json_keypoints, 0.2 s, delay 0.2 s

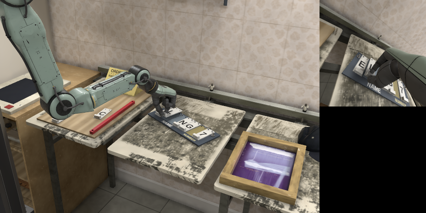R 549 288 49, 9 4 -99, 88 46 10, 0, tips 20 42 148, 22 69 150, 8 54 77, -14 51 68. Base. Camera 294 -1087 800, 15 87 -46, 99 -16 1
{"arm": {"points": [537.7, 282.8, 168.9, 540.1, 283.4, 48.5, 557.8, 292.6, 50.5], "thumb": [19.5, 42.3, 148.1], "index": [21.5, 68.9, 150.2], "middle": [8.4, 53.8, 77.3], "ring": [-14.2, 50.9, 68.2]}, "base": [0.0, 0.0, 0.000]}

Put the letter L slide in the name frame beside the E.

{"arm": {"points": [538.2, 282.3, 159.6, 540.8, 283.0, 39.3, 558.4, 292.3, 41.3], "thumb": [20.5, 48.8, 146.1], "index": [22.5, 61.9, 147.8], "middle": [8.3, 53.8, 77.1], "ring": [-14.2, 51.0, 68.1]}, "base": [-0.3, 0.0, 0.000]}
